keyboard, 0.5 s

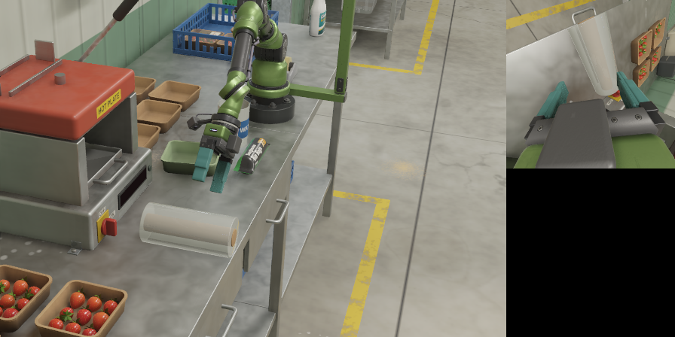R -65 821 1481, -23 76 -61, -35 -65 -68, 94. Camera 938, 2 47 88, 100 -4 0

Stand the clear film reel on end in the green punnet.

> a21 f19 s36 k3 q8 j4
